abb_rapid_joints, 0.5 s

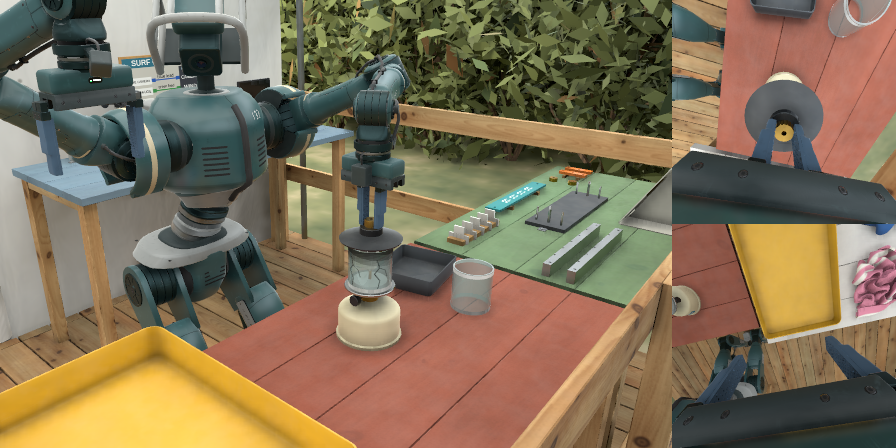R joints -4 123 30 89 -55 111 -164, 350 -425 429, 0 0 -100, 0 -100 0, 110. L joints 115 11 -107 76 117 -85 154, 493 13 246, 0 0 -100, 100 5 0, 23. Torso joints 368. Base. Camera 1115 -795 632, -62 70 -36, 75 66 0
T_ROB_R: MoveAbsJ [-4.1,122.7,29.7,89.1,-55.0,111.2,-164.2], vmax, fine, tool0;
T_ROB_R: g_MoveTo 110.0;
T_ROB_L: MoveAbsJ [115.4,10.5,-106.9,76.3,117.2,-85.1,153.8], vmax, fine, tool0;
T_ROB_L: g_MoveTo 23.1;
Set_torso [368.4];
Set_base [0.0,0.0,0.0];

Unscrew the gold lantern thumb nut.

T_ROB_L: MoveAbsJ [112.4,11.4,-101.7,76.3,113.1,-88.4,104.0], vmax, fine, tool0;
T_ROB_L: g_MoveTo 34.1;
Set_base [0.0,0.2,0.0];
